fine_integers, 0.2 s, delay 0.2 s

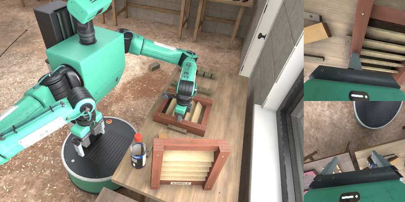R 313 -339 204, 0 0 -100, 0 100 0, 110. L 532 64 63, 0 1 -100, -10 99 1, 0. Base. Camera 717 -672 859, -32 67 -67, 89 46 4
31330,-33938,20393,-5,-31391,0,11000,53156,6416,6289,-1612,31369,88,0,0,0,0

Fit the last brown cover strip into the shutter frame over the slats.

31284,-33945,20431,-8,-31408,18,11000,53109,6453,7594,-1611,31359,104,30,0,0,2
